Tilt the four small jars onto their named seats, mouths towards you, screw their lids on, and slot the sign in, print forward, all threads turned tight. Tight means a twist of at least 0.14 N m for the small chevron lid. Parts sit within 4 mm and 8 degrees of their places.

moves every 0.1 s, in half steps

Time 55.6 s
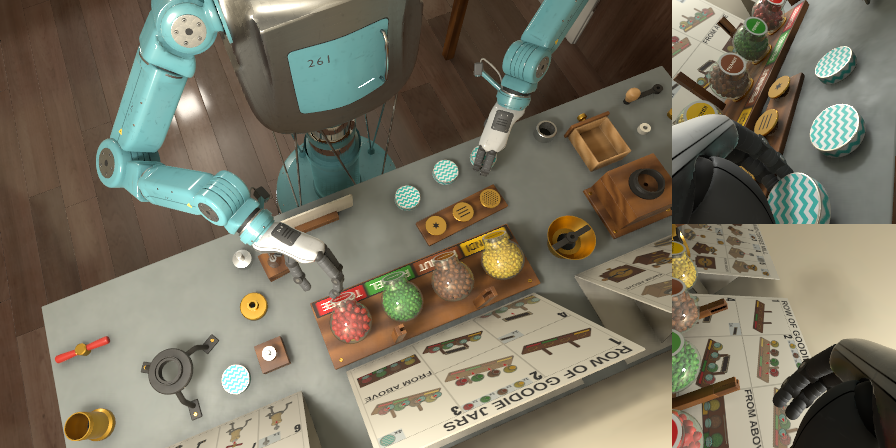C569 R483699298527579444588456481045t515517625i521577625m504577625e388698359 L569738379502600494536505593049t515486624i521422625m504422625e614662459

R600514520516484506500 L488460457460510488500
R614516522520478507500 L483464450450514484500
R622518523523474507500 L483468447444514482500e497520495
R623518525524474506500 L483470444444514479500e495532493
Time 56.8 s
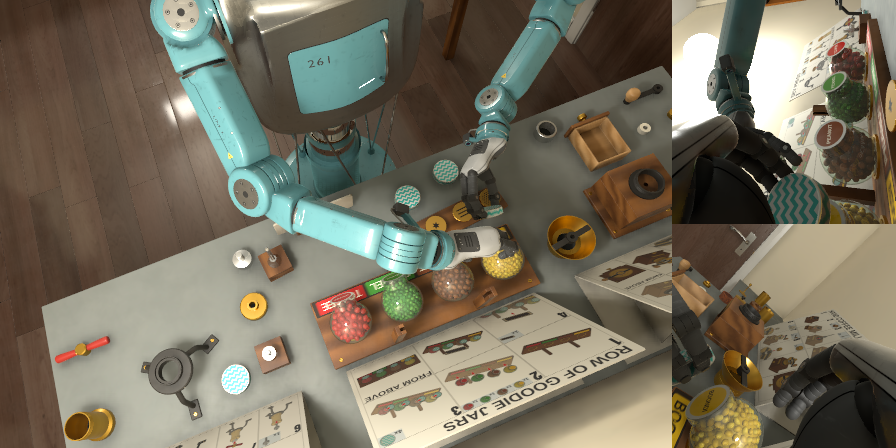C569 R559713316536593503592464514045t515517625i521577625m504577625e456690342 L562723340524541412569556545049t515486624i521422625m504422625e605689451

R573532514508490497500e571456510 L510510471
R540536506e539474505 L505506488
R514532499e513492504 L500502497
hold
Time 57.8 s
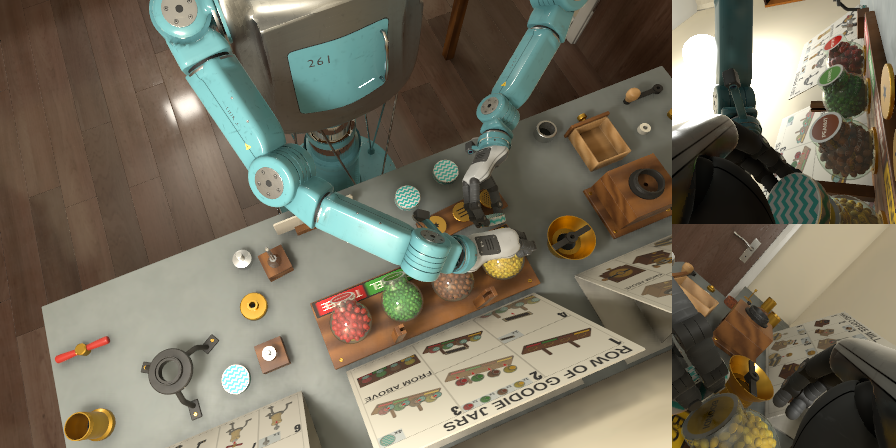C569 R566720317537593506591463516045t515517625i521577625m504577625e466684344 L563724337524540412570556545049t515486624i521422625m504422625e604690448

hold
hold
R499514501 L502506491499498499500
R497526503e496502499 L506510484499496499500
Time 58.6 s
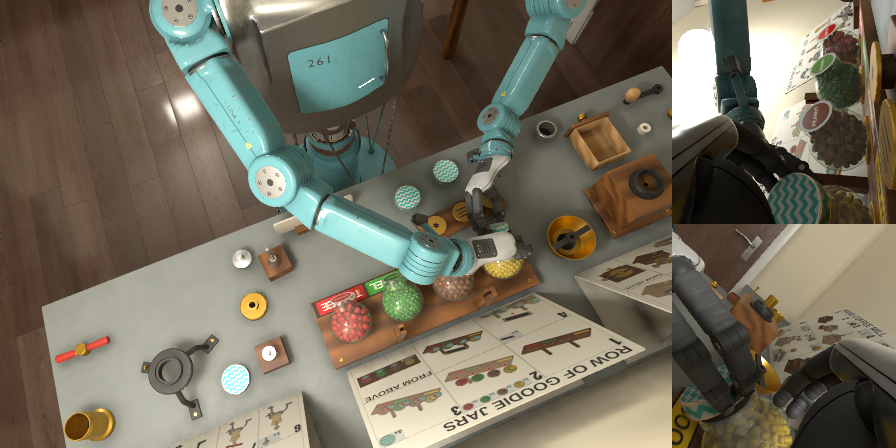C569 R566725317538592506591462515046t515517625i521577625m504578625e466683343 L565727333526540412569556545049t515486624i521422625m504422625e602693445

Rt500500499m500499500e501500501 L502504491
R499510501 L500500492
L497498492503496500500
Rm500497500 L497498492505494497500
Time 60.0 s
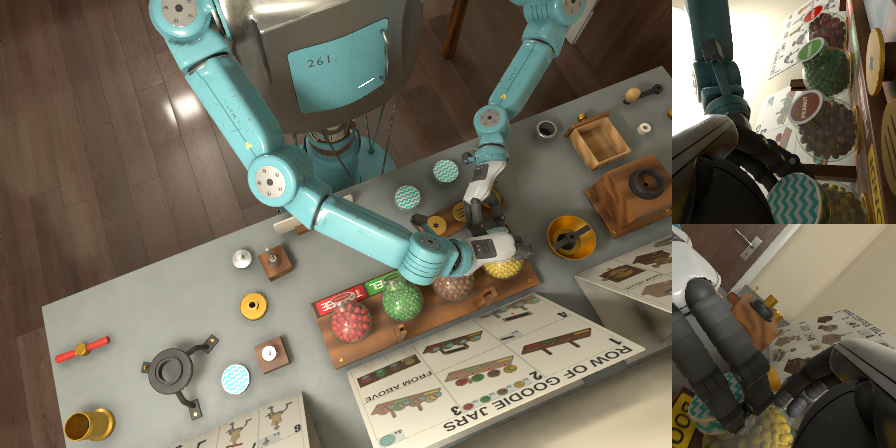C569 R566725317538592506591462515046t515518624i521577626m504579626e466683343 L565728330534546418567549556049t515486624i522422625m504422625e601694442

Ri500499500 L501500499513518471500
L501500496520530454500
Rt500501500 L501500496525536442500e540420455
Rt501502500 L501500496526538435500e537408444
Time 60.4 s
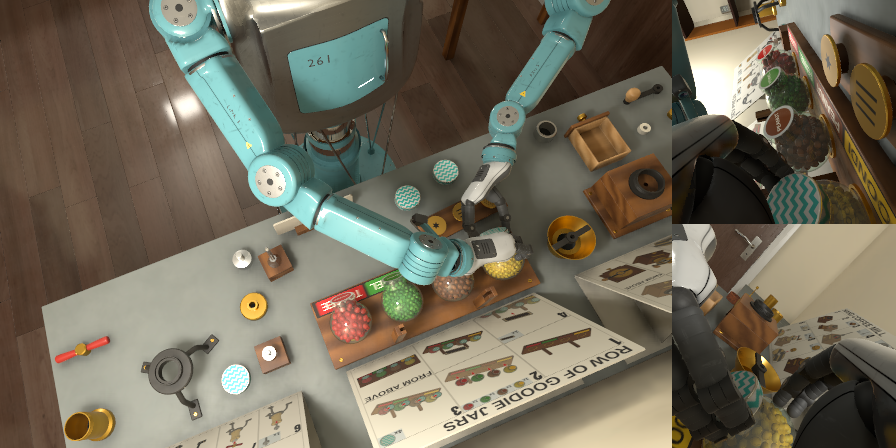C569 R566725317538592506591462515046t515517624i521577626m504579626e466683343 L565728330533547418589514544049t515487624i522423625m504422625e607683437

L501500499528540433500e529400435
L501500499528540433500e519394425
Rt501501500 L501500496529542429500e504394418
L501500496531546420500e486388404
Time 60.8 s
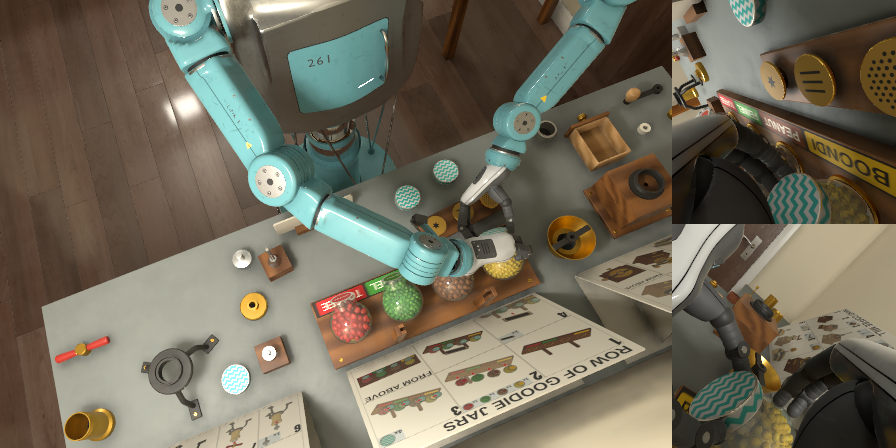C569 R566725317538592506591462515046t515518624i521577626m504580626e466683343 L565728330533546418591462515049t515487624i522423625m504422625e612663422

L503500497535550413500e466380391
L505500497538552407500e450398394
L505498497539552406500e444438407
L505498497539552406500e443482419
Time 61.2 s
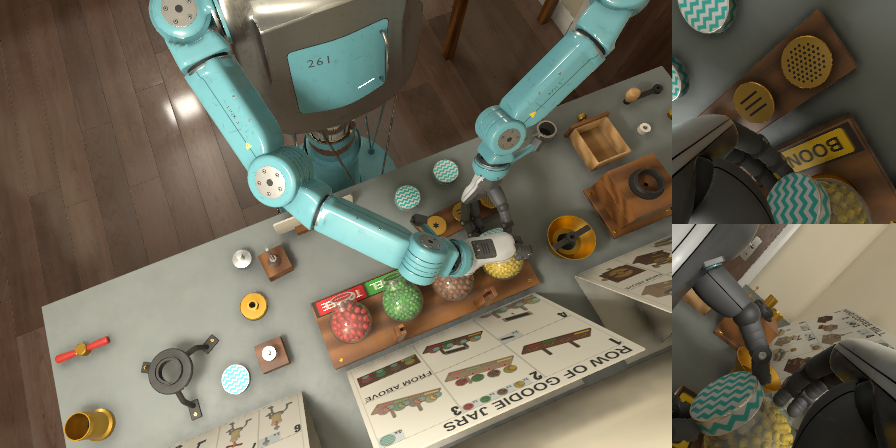C569 R566725317538592506591462515046t515518624i521578626m503580626e466684343 L566728330532547418546416471049t515486624i522422625m504422625e604645402

Ri500498500 L504500496538552407500e438498423
L501500496536552406500e428500422
Rm501497500 L501498496536552406500e424508426
L501498496535552407500e427524437
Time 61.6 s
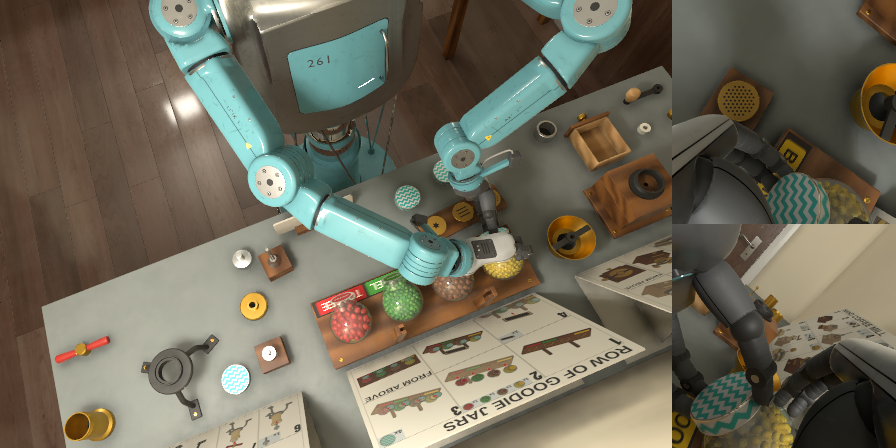C569 R566725317538592506591462515046t515518624i521578626m504580626e466683343 L566727330532548418472422444049t515486624i522422625m504422625e590645387

L501500496532550410500e432542450
L500500494527542425500t502479497i499513498e444538463
L498500496521530444500e462530477
Rm500498500 L500500497510516468500
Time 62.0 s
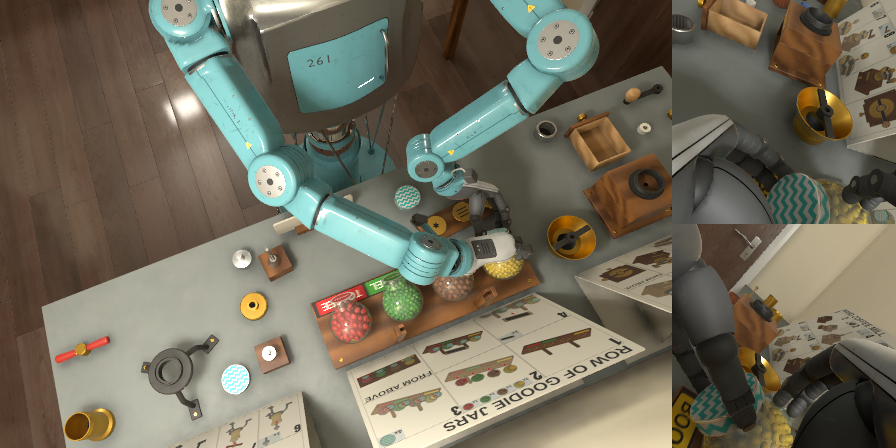C569 R566725317538592506591462515046t515518624i521577626m504580626e466683343 L566727330533548418428457446049t515486624i521422625m504422625e579652379

L500500497
hold
hold
Ri500499500 L500500497499500501500t501485498i499509499m501506499
L500500497499498504500t500496500i500503500m500502500
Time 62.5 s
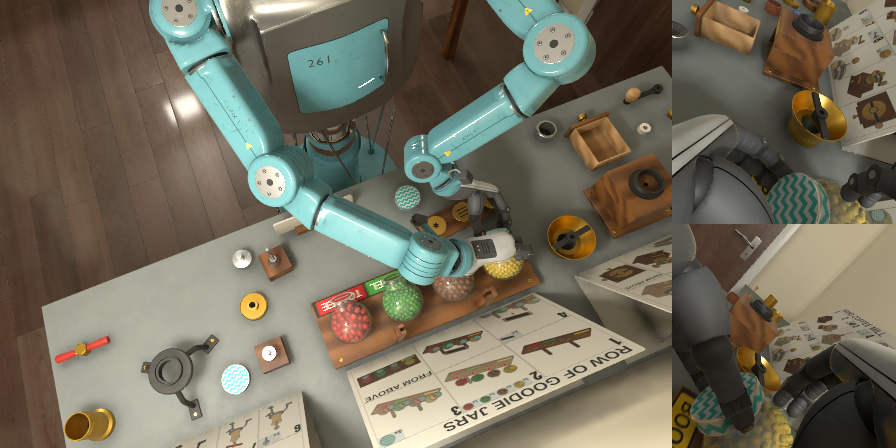C569 R566725317538592506591462515046t515518624i521577626m504580626e466683343 L566727330533547418426459447049t515486624i521422625m504422625e578652378

L500500497497498506500t500501500i500499500m500499500
L500500497497498506500t500501500i500499500m500499500
L500500497497498506500t501502500i500498500m500498500
L501500499496496507500t501502500i500498500m500498500
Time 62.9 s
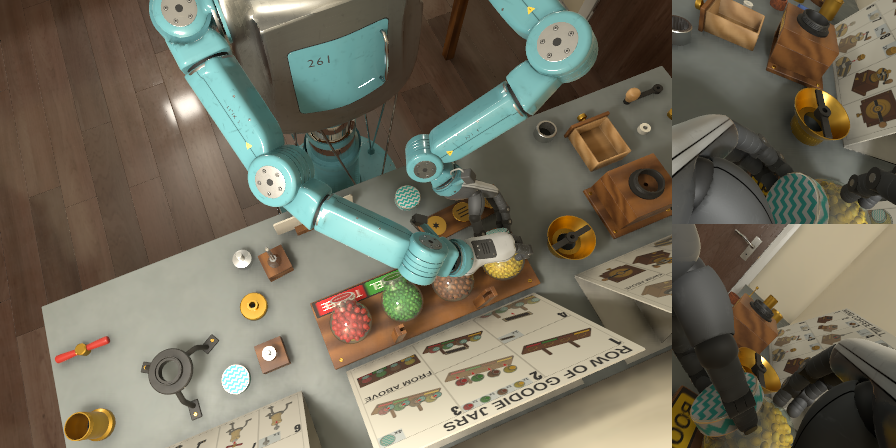C569 R566725317538592506591462515046t515518624i521577626m504580626e466683343 L566727329533547418429455446054t515488624i521419626m504419625e579652379

L500500500492490517500t500505500i500495500m500495500
L500502503488480532500t500503500m500495500
L500502503478466558500
L501502501470456578500m500499500
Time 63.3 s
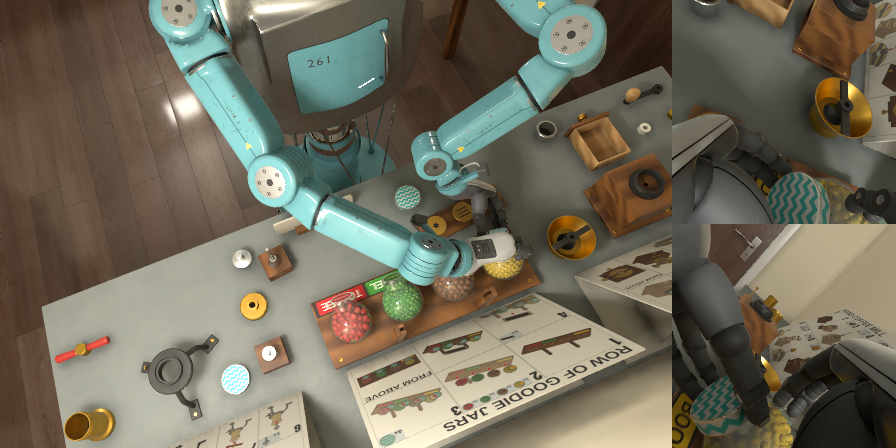C569 R566725317538592506591462515046t515518624i521578626m504580626e466683343 L566727330533547418450435443062t515492624i521415626m504414625e586653383

L501502501465450590500
L500502500464448591500
L500502500465448593500
L500502500465450593500
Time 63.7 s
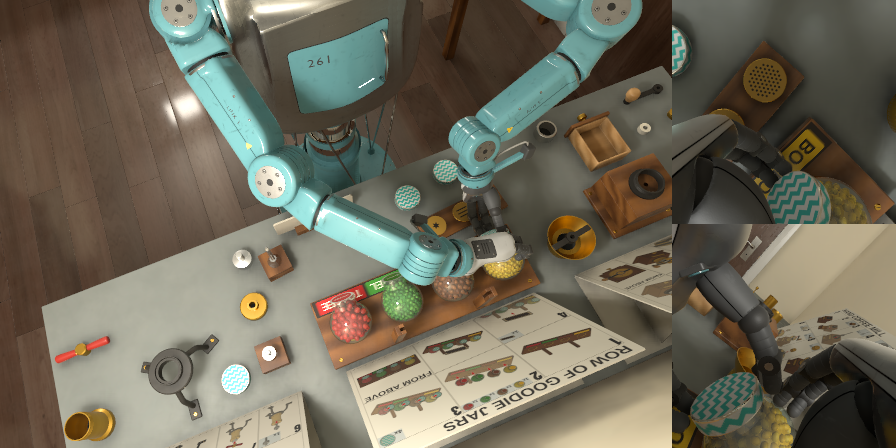C569 R566725317538592506591462515046t515518624i521578626m504580626e466683343 L566728330534547418522412458063t515492624i521415626m504414625e601658400

L500500500464450591500
L499500501464448591500
L500502500462448593500
L500502500462450590500
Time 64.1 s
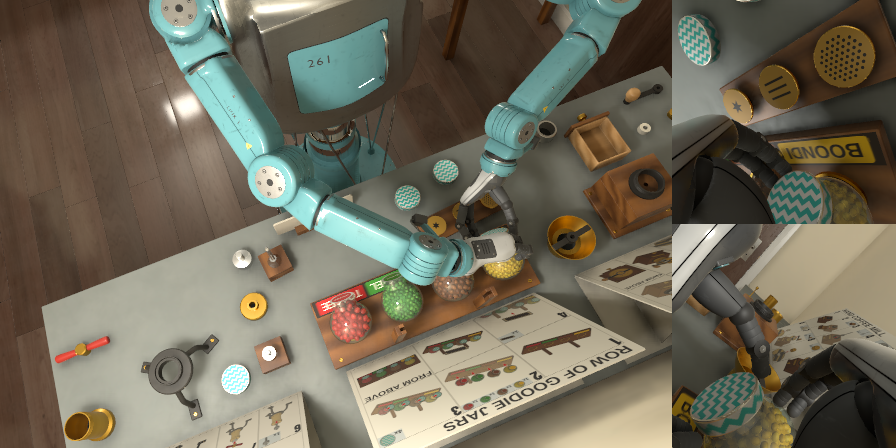C569 R566725317538592506591462515046t515518624i521578626m504580626e466683343 L566727329534547419582442500063t515492624i521415626m504414625e610668420

L499502501468456581500
L497502500471462571500
L497502500474464565500e474580568
L499502501474464565500e457592569
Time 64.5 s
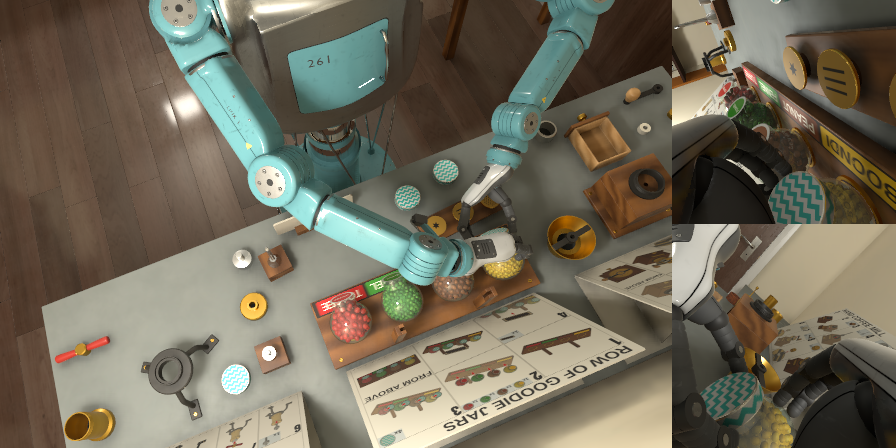C569 R566725317538592506591462515046t515518624i521578626m504580626e466683343 L565727329533548419594495535063t515492624i521415626m504414625e607684436

L497500500471462568500e432610573
L500502500474462565500
L501504501476466557500
L503506503482474541500
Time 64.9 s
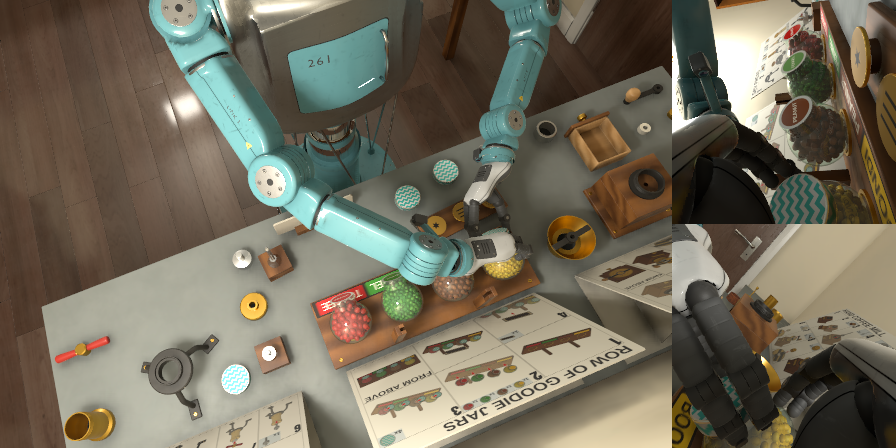C569 R566725317538592506591462516046t515518624i521578626m504580626e466683343 L565727329532547418574542553063t515493624i521415626m504414625e591705449

L503506503490486520500
hold
hold
hold
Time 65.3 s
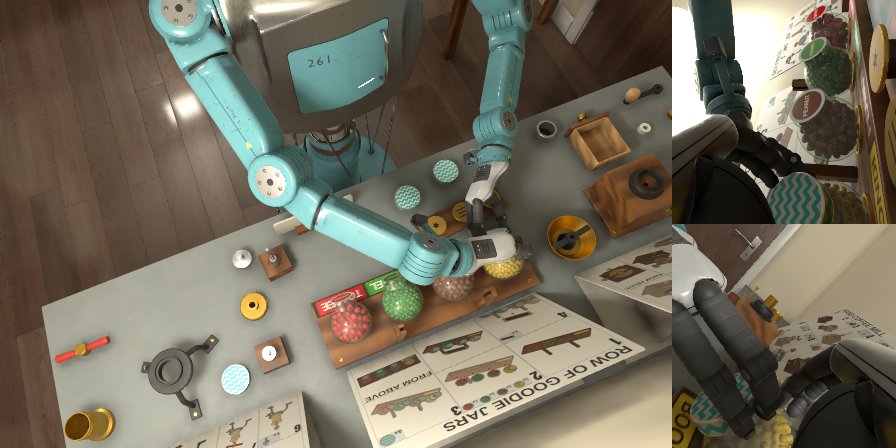C569 R566725317538592506591462515046t515518624i521578626m504580626e466683343 L565727330533547418566551555063t515492624i521415626m504414625e583711452

hold
hold
L500502500
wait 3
Lt500494500i500505500m501505500
hold
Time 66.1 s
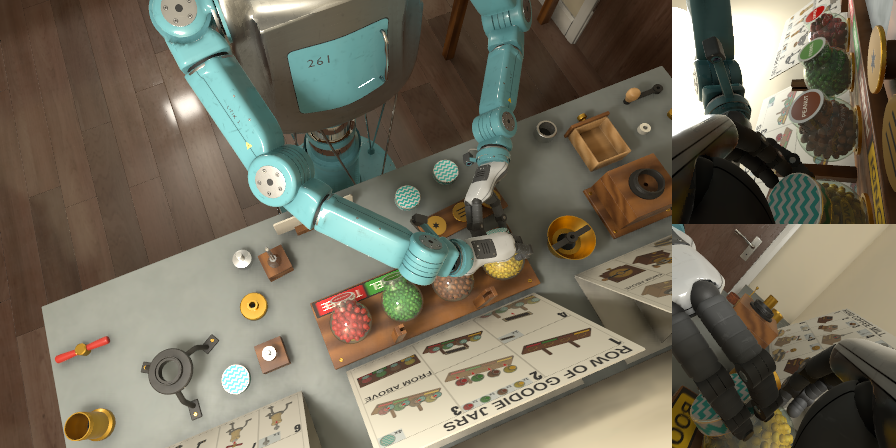C569 R566725317538592506591462515046t515518624i521578626m504580626e466683343 L565728330533546418566551555060t515491624i521416626m504415625e583711452

Lt500495500i500505500m500505500
Lt500501500i500505500m500505500
Li500505500m500505500
Li499500500m500505500
Lt500495500i500502500m500501500
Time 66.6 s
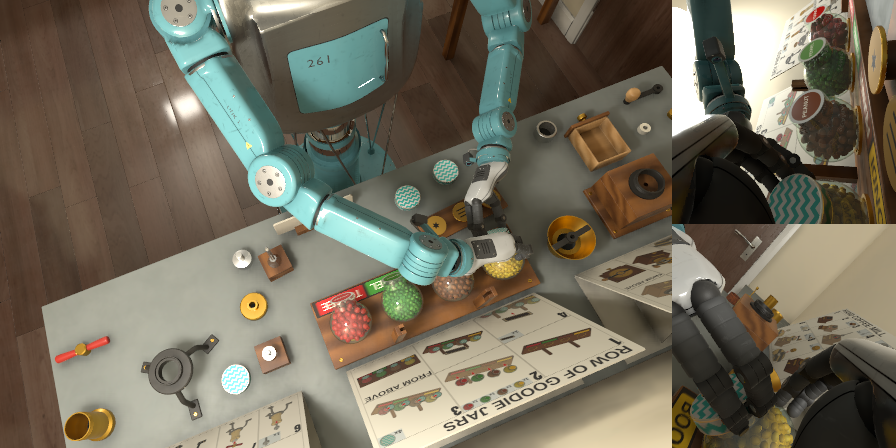C569 R566725317538592506591462515046t516518624i521578626m504580626e466683343 L565727330533546418566551555053t515490624i521421626m504423626e583711452

Lt501486499i500507499m500502499
Lt501479497i500512498m500504498
Lt501479497i499513498m500506498
L499500499505506488500t501479497i499514498m500508499
L497500497512518468500
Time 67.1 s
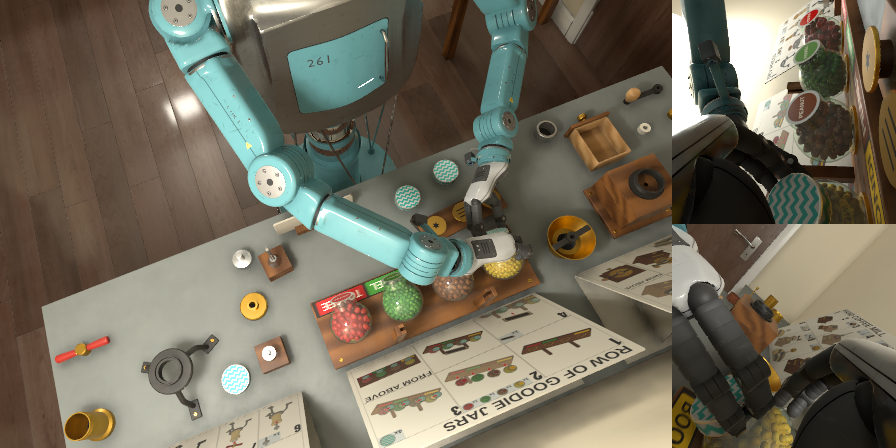C569 R566725317538592506591462516046t515518624i521577626m504580626e466683343 L565728330533547418571545554049t515487624i521422625m504423625e585710451

L498498496520530451500
L500500497524536441500e607382432
L501500499526538435500e584380428
L503502500527540431500e560388425
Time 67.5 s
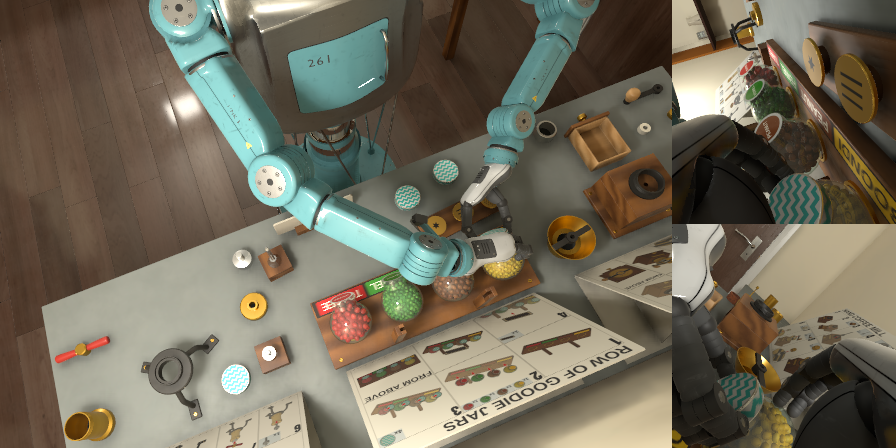C569 R566725317538592506591462516046t515518624i521577626m504580626e466683343 L565728329533546418593500538049t516488624i521423626m504423625e605689439

L504502498529540429500e539402427
L504502498531542426500e520422430
Rm501498499 L504500498534548417500
L503500497538554410500
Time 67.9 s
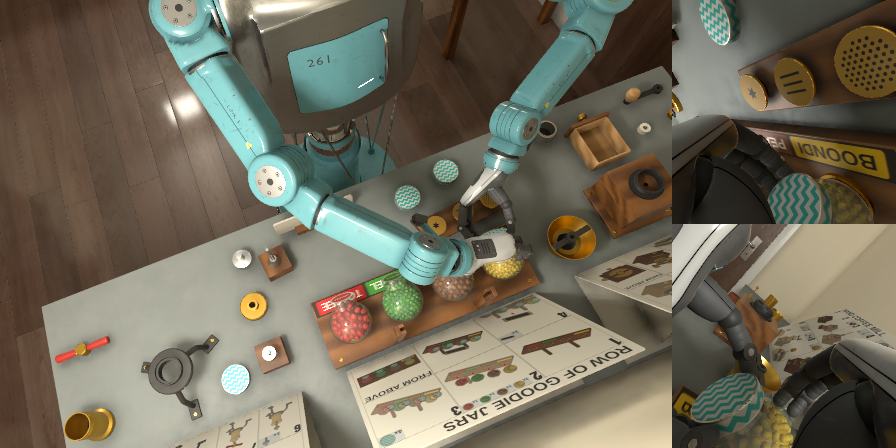C569 R566725317538592506591462515046t515518624i521578626m504580626e466683343 L565728330533546418583444502049t516487624i521423626m503423625e610672424

L503500497539556406500
Ri500498500m500497500 L503500497539554403500t499479496
Rt500502500i499497500 L503500497539554403500
Rt501503500 L501500496537554405500
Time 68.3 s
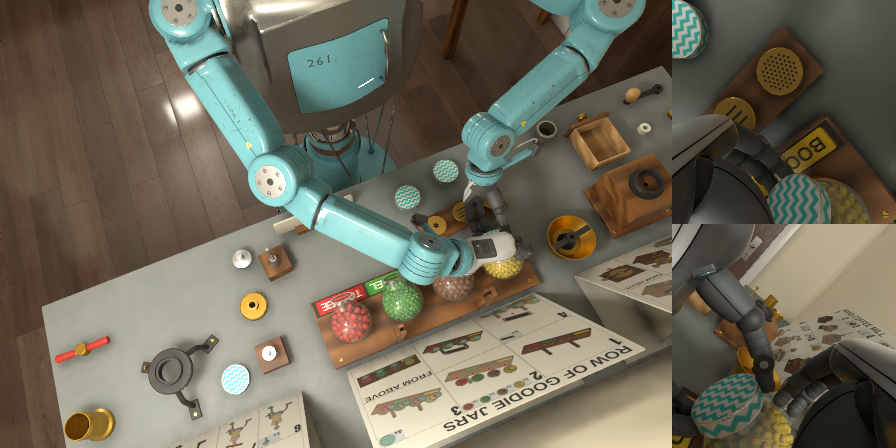C569 R566725317538592506591462515046t515518624i521577626m504580626e466683343 L566728330532547418522412458049t515487624i521423626m503423625e604660404

L501498496536554403500
Rt501502500 L501498496536552406500
Rt500501500i500499500m501498500 L498498496531546418500
Rt499500500 L498498496525538434500
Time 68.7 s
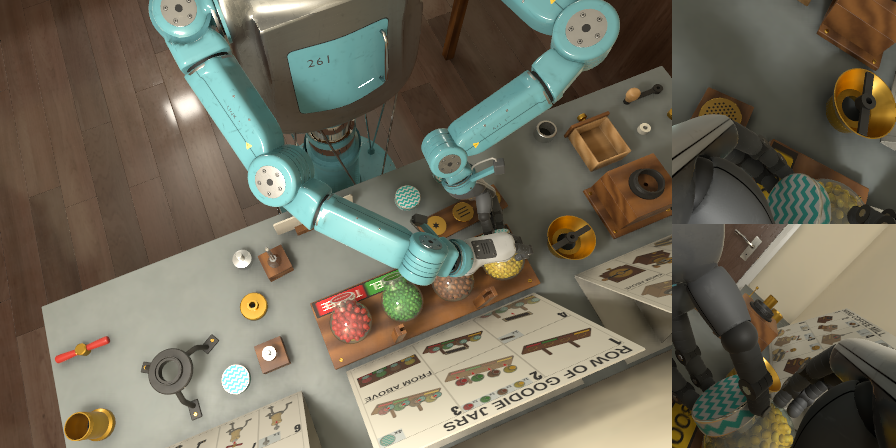C569 R566725317538592506591462515046t516518625i521578626m504580626e466683343 L566728330532547418454432443049t516487624i521422626m503423625e590655387

L498500496517528451500
Rt499500500 L497500497512518465500
L497500497506510481500
Rt499501500 Lt496480497
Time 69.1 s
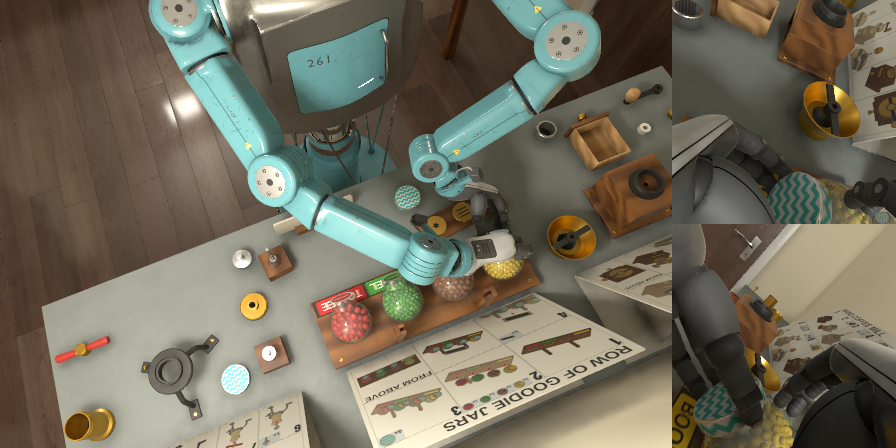C569 R566725317538592506591462515047t516517625i520577626m504580626e466683343 L566728329533547418435448444049t517486624i521422626m503423626e583655381

Rt499503499
Ri501498499
Lt496481497
Rt500501500i500499500m500499500 L499500499500500500500t498491499i500507499m501503499
R499508501t500500501i499500501m500501500 L499500499499498501500t501500500i500499500m500500501
R499506501t500499501i499501501e498494496 L500500500499498504500t500501500m500499500
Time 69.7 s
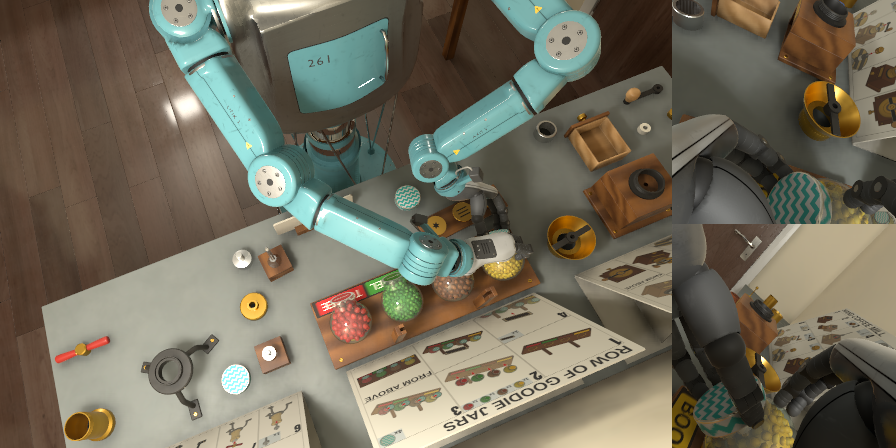C569 R566725317538592506591462515047t515517624i520578625m505580626e466683343 L566728329533547418436447444051t518487624i521420626m503422626e583655381

Rt500498500i500502500m500502500e498492493 L501500499499498504500t500502500i500499500m500499500
R500502500t500497500i500502500m500502500 L501500499499498504500t499502500i500499500m500498499
Rt500495500i500503500m500503500 L500500500497498503500t499503500i500498500m500497500
Rt500490500i501510500m500508500 L496494510500500500500t499508500i500492500m500490500
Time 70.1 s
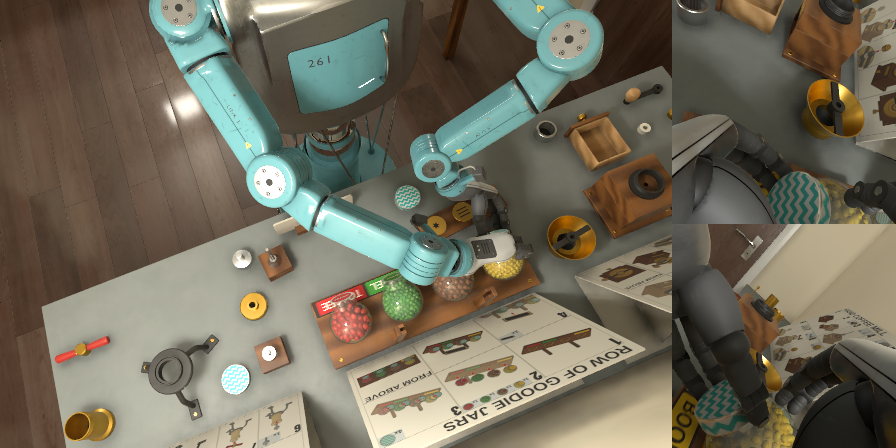C569 R566725317537593506591462516053t515514625i520581626m504583626e465682342 L566728329533547418438445444056t517490624i521418626m503419626e583655382

Ri501511500m500506500 L490484529503504494500t498506500m501491500
Ri501507500 L488468540500498506500i500496499m501495499
Ri500501500 L488452543496484529500t499500500
Ri500498500 L493440537491470551500
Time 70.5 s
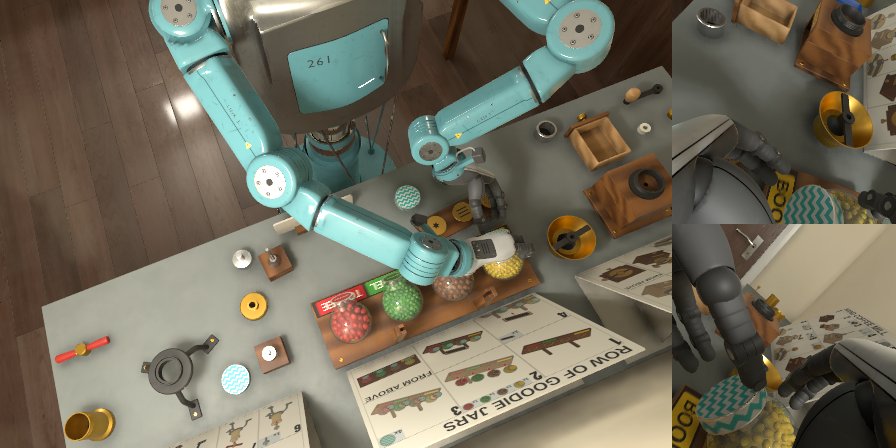C569 R566725317537593506591463516069t515506625i521590626m504589626e465682342 L564721336532549419445440442069t516495624i521412625m504411625e588651385

L497438527488460567500
L501438517484454574500
L505436510486452576500
L509436508487450574500
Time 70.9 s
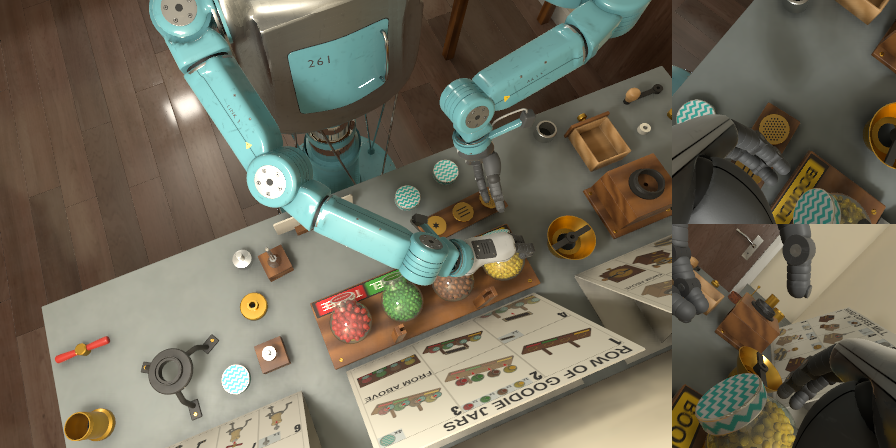C569 R566725317537593506591463516068t515505625i521589626m504589626e465682342 L564709341530557423500419441068t516495624i521412625m504411625e602647400

L510436504487448574500
L513436501488446573500
L514436499488444573500e535496580
R500488500e492488490 L517436496488442570500
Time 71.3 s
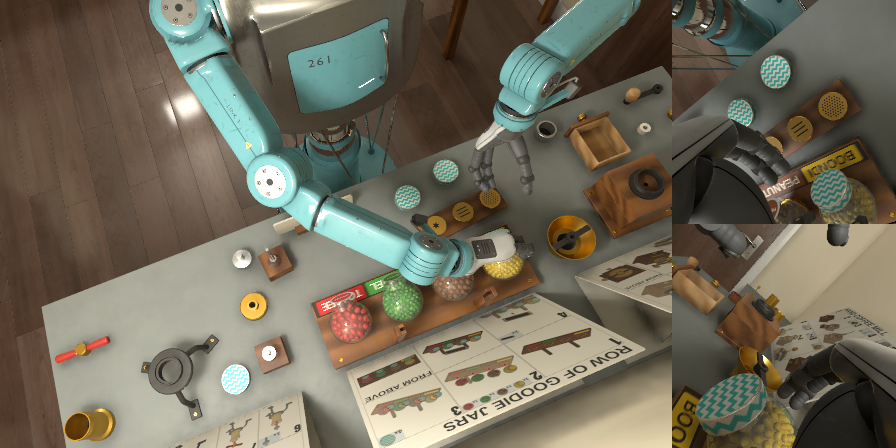C569 R566725317537593506591463516068t515505625i521589626m504589626e465682342 L566696342527565429561431460068t516495624i521412625m504411625e611647417

R499470501e486478479 L519438493488442567500
R482460517497492503500e463480469 L522442490489440566500
R459462546492482509500e441486463 L525444487492438566500
R434478570488470516500e430490464 L527454484493442558500
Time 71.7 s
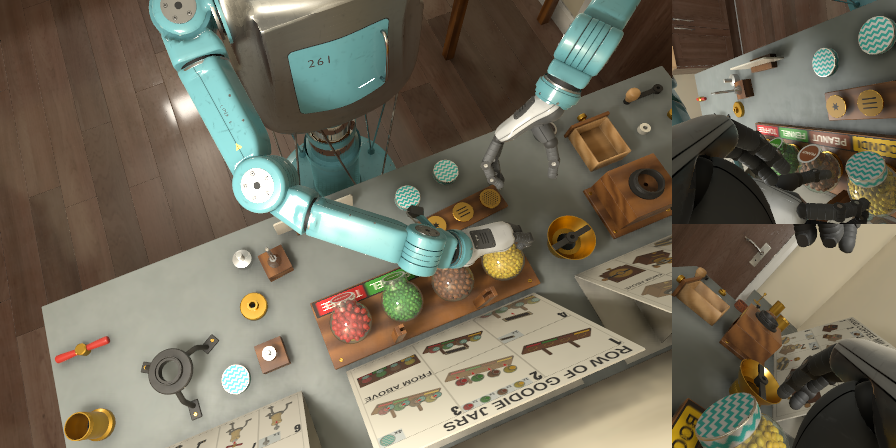C569 R562718322534594506591466522068t515505625i521589626m504589626e458679336 L570683340524572435595469500068t516495624i521412625m504411625e615647431

R421496585485460519500e436490472 L532466483493450550500
R414514592486452522500e448492480 L532486483495460539500
R414524592487450523500 L529504483496472526500
R414532590489450525500 L521512486498486514500
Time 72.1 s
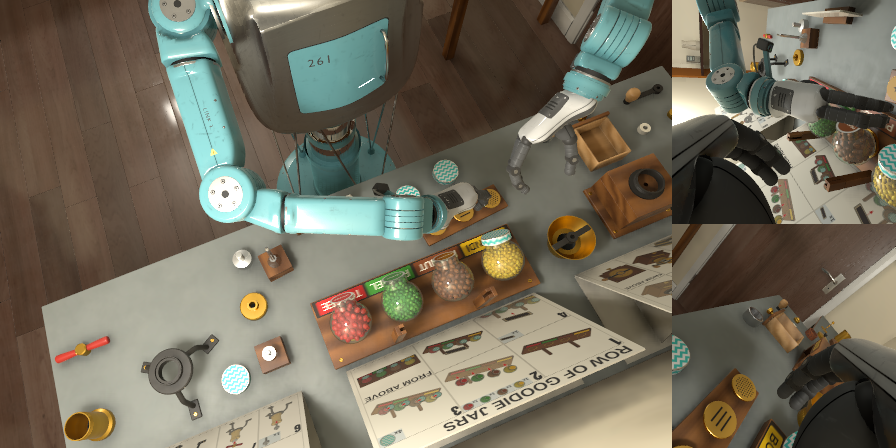C569 R544720340519598503583483552068t515505625i521589626m504589626e446677332 L576679337521576439595498530068t516495624i521412625m504411625e616649437

R417540589490450526500
R426548579493454523500
R441556563497464519500
R463556542499478513500e499516507
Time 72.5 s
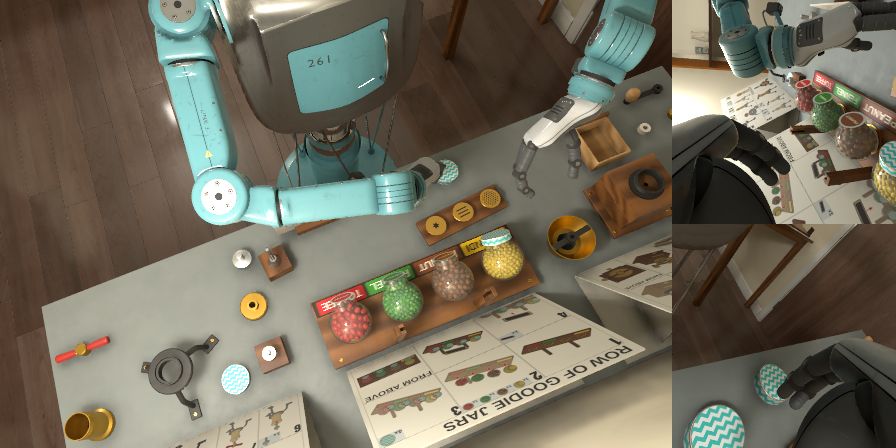C569 R528730355503600500565498576068t515505625i521589626m504589626e443679332 L578680336520577439595500532068t516495624i521412625m504411625e616649437

R483550519500490506500e502514507
R495534506
R499516501
L500500500500498500500
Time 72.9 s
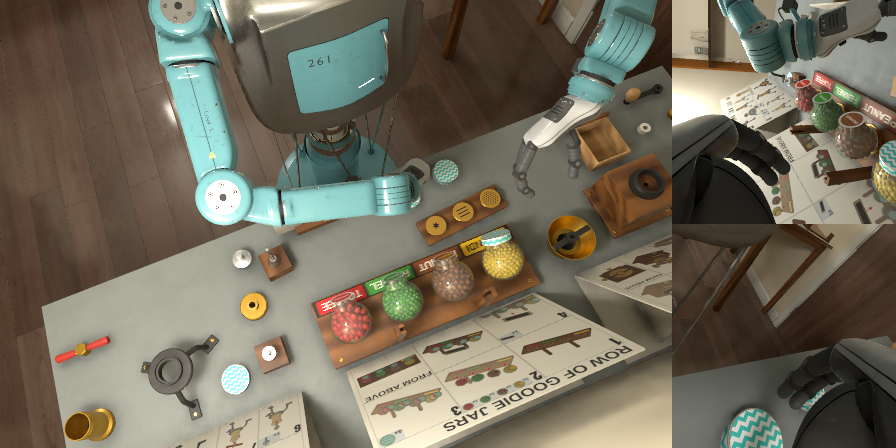C569 R526737358500600500561500579068t515505625i521589626m504589626e443682333 L578680336521577439595500532068t516495624i521412625m504411625e616649437

hold
hold
R500508500
R501518501499498501500
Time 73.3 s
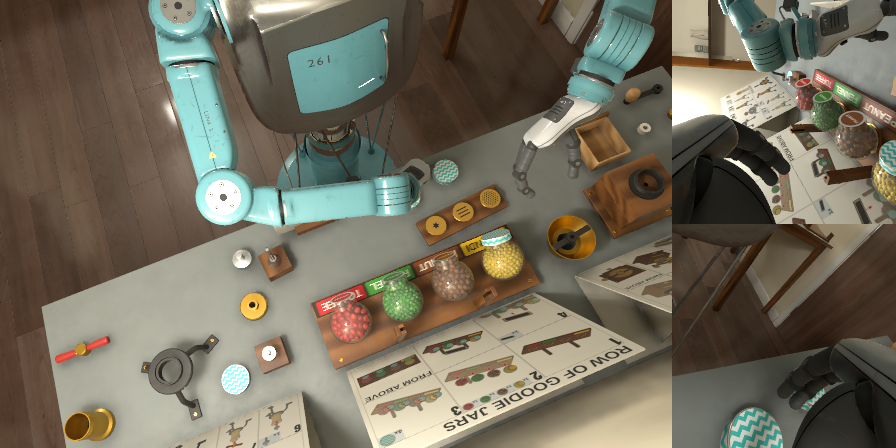C569 R526738358500600500561500579068t515505625i521589626m504589626e443682333 L578680336521577439594500533068t516495624i521412625m504411625e616649437

R501526501
R500526500
R499524499
R500518500
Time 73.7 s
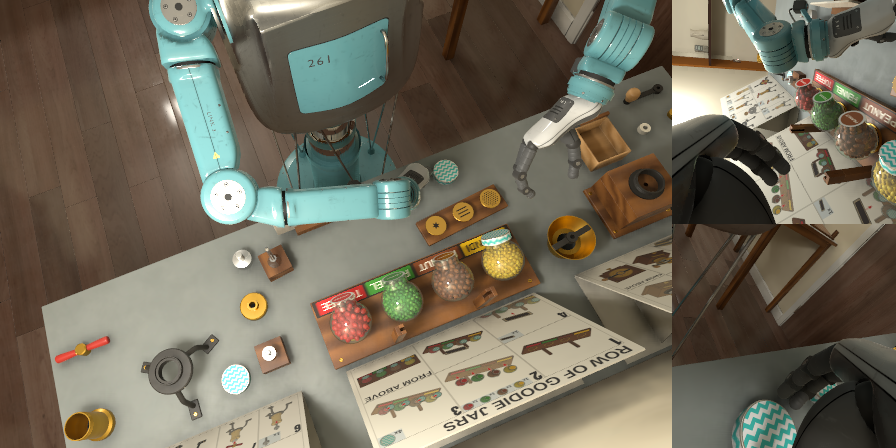C569 R526743358500600500561501580068t515505625i521589626m504589626e444684334 L578680336521577439594500533068t516495624i521412625m504411625e616649437

R500510500
hold
hold
hold
Rt500504500i500497500m500495500 Lt500494500i500507500m500506500
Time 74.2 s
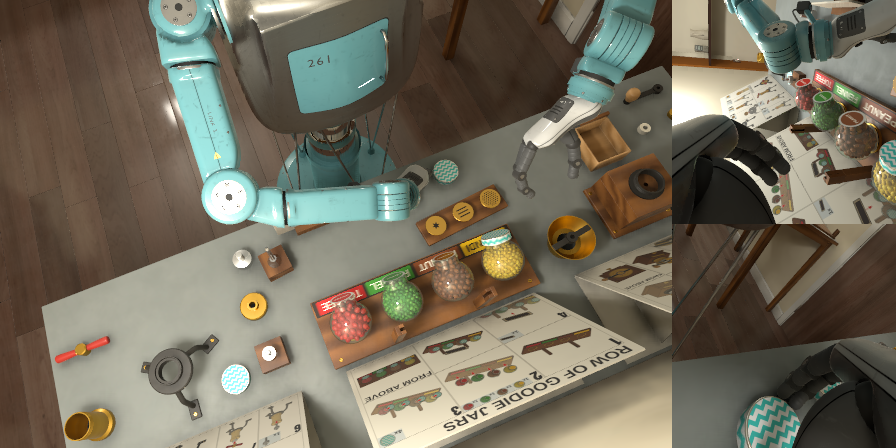C569 R526744358500600500561501580068t515505625i521589626m504589626e444685335 L578680336521577439594500533068t516494624i521412625m504412625e616649437

Lt500489500m500511500
Rt500504500i500497500m500495500 Lt499494500i500506500m500510500
Rt500504500i500496500m500495500 Lt499496500i500506500m500505500
Rt500504500m500495500 Lt500497500m500502500
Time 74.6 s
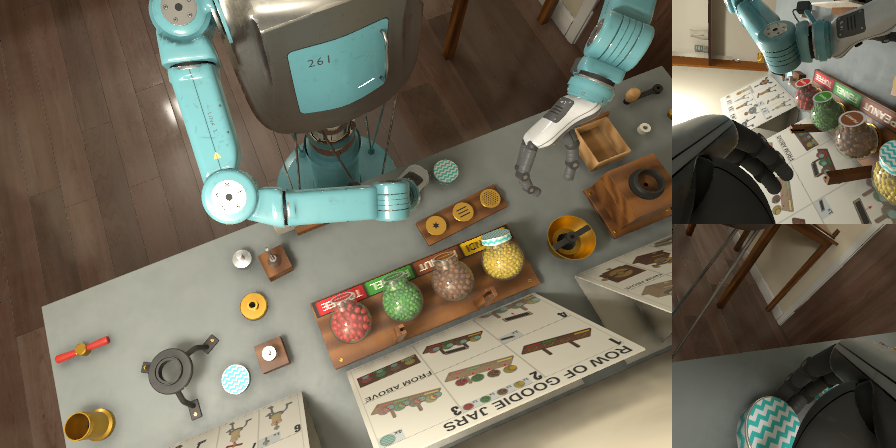C569 R526744358500600500561501580057t515511625i521584626m505582626e444685335 L578680336521577439594500533050t515486624i521421625m504422625e616649437

Rt500504500i500496500m500495500 Lt500498500i500502500
Rt500504500i500496500m500494500 Lt501491499i500505500m500503500
Rt500499500i500496500m500499500 Lt500499500i500500501m500500501
Ri500495500 Lt500494500i500505500m500502500
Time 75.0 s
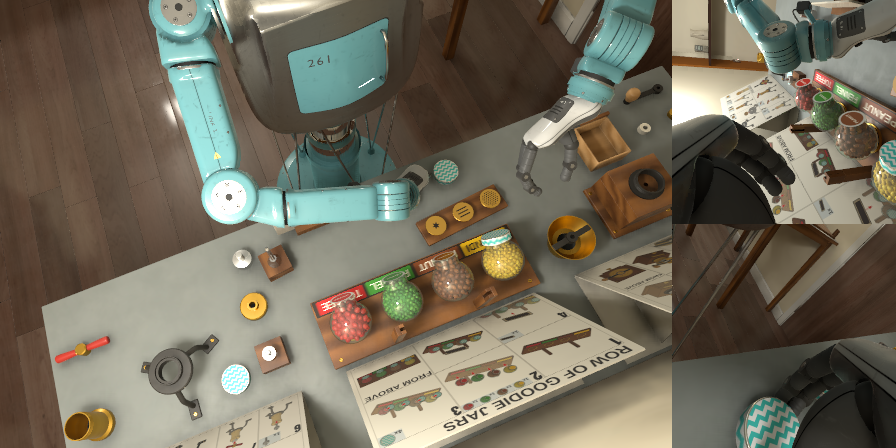C569 R526744358500600500561501580053t515511625i521580626m504579626e444685335 L578680336521577439594500533043t515481624i521424625m504423625e616649437

Ri500495500 Lt500503500i500499500m500499500
Rt500508499i500496499m500496499 Lt500502500
Rt501517498i500493498m500494498 Lm500499500
Rt501523497i500489498m500493498
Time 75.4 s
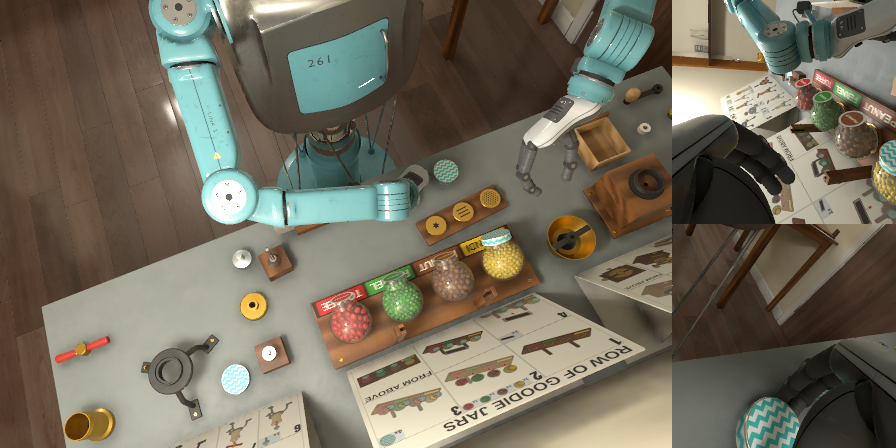C569 R526744358500600500561501580050t515512624i521578625m504577625e444685335 L578680336521577439594500533044t515483624i521424625m504423625e616649437

Rt501521497
R499490499t501521497i500487498m500492498 L491504495
R496472496500498500500 L477510487501500501500
R485460484493486499500i499487498 L455518476503500505500
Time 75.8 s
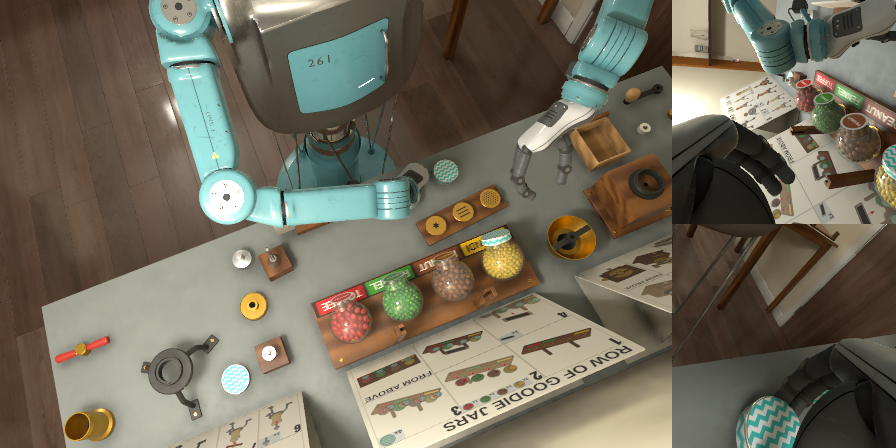C569 R525741358500600499559501581050t515513624i522578625m504577625e443684334 L574682334520577440594501533044t515483624i521424625m504423625e616649435

R467460468483468498500 L439524464506500511500
R455466457474452499500 L424530453509498516500
R451470453467440500500 L411534447514498521500e476510414
R449472452462434503500e496448480 L405536444515496525500
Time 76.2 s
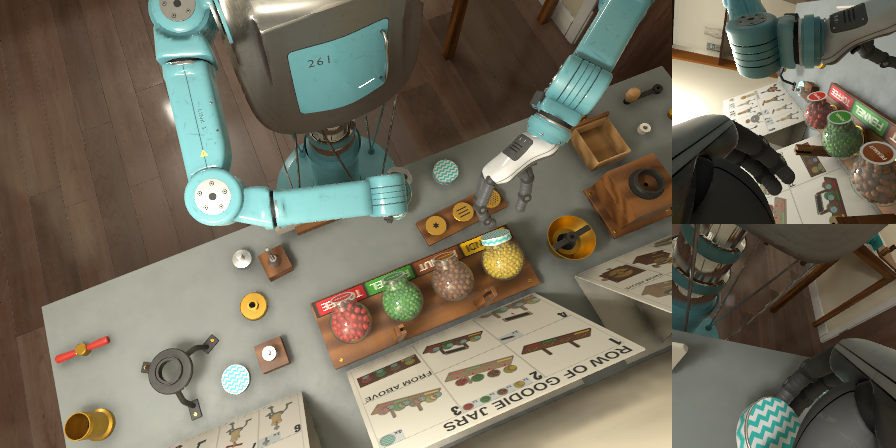C569 R516734348505598480527518595050t515513624i521578625m504577625e441676330 L557689325511584447593510534044t515483624i521424625m504423625e612652420

R449474452459434509500e500444482 L406536443515496525500
R449476452458434514500e501446484 L405538444517496526500
R449480452457436518500e501452487 L405538444517496526500
R449480449456438522500e504452490 L406540443517496526500
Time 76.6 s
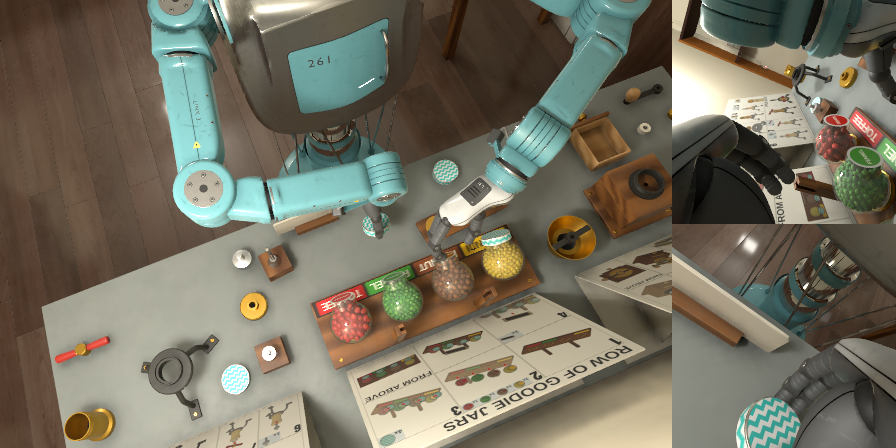C569 R506728336512588455480547586050t515513624i521578625m504577625e440665327 L537697313496591458589522539044t515483624i521424625m504423625e603656402

R449480449456442525500e507454493 L406540443517496523500
R449482449455444529500 L406540443517496523500
R449482449454446534500 L406540443518496525500
R452484449452450538500 L408544444518496525500
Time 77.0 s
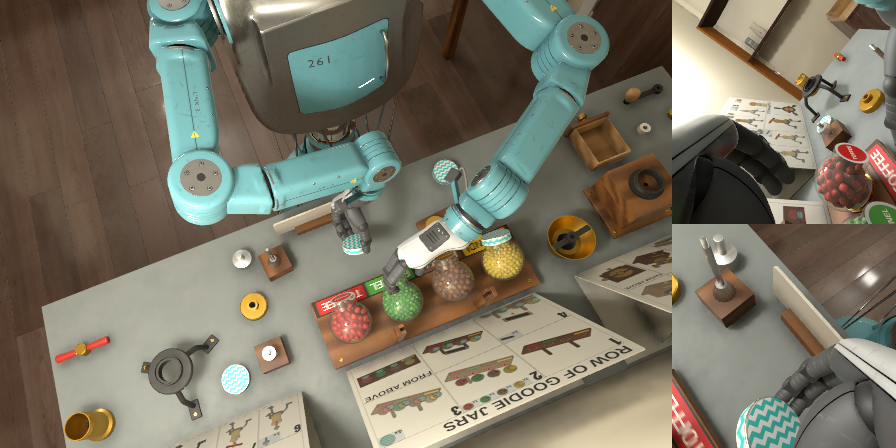C569 R495724325518573434439561550050t515513624i521578625m504577625e441656325 L517705301481594471583531545044t515483624i521424625m504423625e587664386

R453486447451454539500 L408546444517494523500
R454488443455460538500 L415546448514496521500
R458492438463470532500 L427544453509496514500
R473500443474480523500 L447542466506498508500
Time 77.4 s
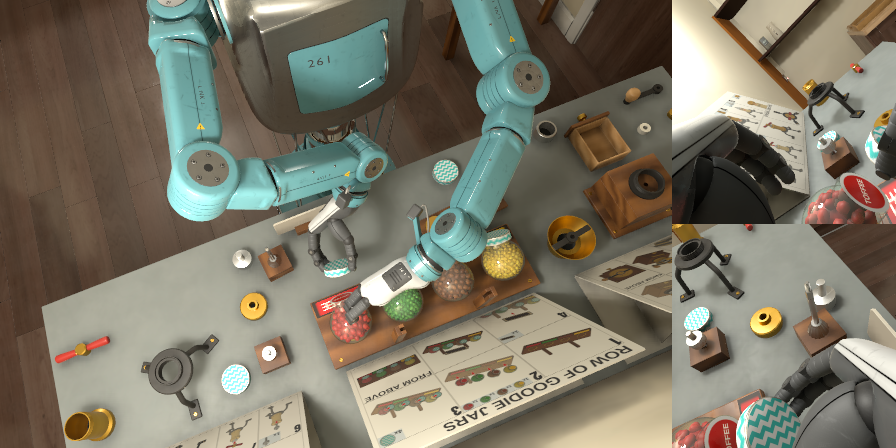C569 R487721312522556420416553514050t515513624i521578625m504577625e443651325 L499715291470593479578537551044t515483624i521424625m504423625e565673377

R493510454 L472540483
R505512470 L491530495
L500514497
R501502499
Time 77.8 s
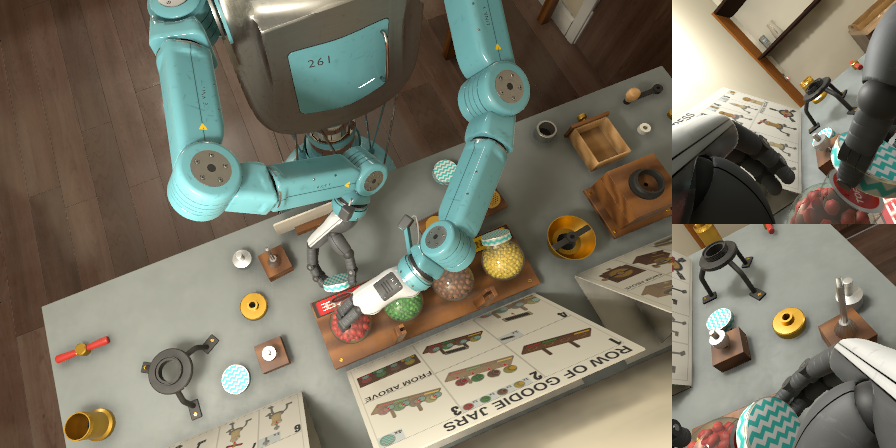C569 R487723306522554419414551510050t515513624i521578625m504577625e443651325 L497720290469593480577537551044t515483624i521424625m504423625e558676375

L500500500
hold
R500500500499500501500
hold
